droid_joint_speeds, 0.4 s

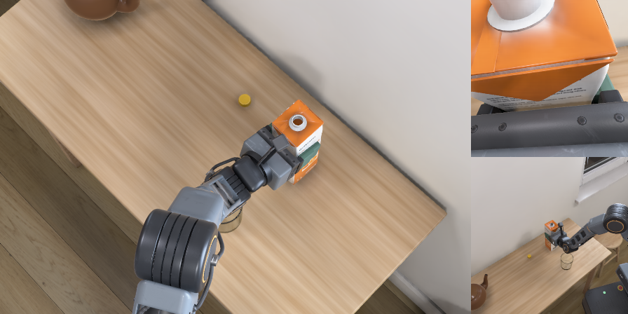R joints 37 50 104 -140 53 -16, 479 -431 886, 35 -90 -28, -93 -36 0, 66. Torso joints 490. Camera 2 -186 2253, 33 -8 -94, -37 -93 -5

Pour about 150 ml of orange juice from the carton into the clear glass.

[0.00, -0.06, 0.03, 0.01, -0.02, -0.02, 0.31, 0.000]
